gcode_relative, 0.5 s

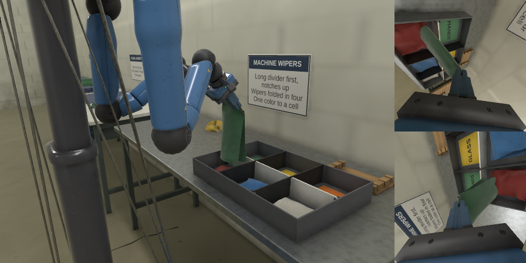R 454 -21 295, 65 7 -76, -76 1 -65, 3. L 455 86 298, 56 -50 -66, 76 0 65, 2. Base. Camera -207 -838 512, 49 82 -29, 85 -52 -5

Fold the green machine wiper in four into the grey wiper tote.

T1 G91 G1 X36.6 Y0.0 Z-17.1 A0.0 B3.7 C0.2 S0.0
T2 G91 G1 X37.0 Y0.6 Z-16.8 A0.1 B3.9 C0.0 S0.0
